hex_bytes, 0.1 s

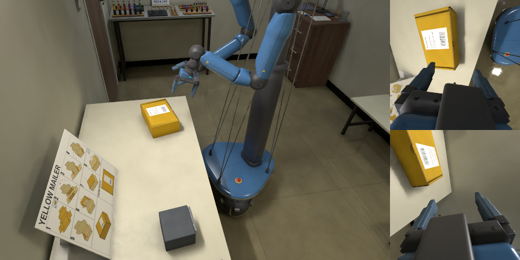R -94 734 1336, -88 22 -41, -20 -98 -9, 94. L -52 727 1149, -31 95 -5, 94 31 14, 94. Base. Camera 929, 1 65 76, 100 -2 0

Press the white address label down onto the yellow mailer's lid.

done
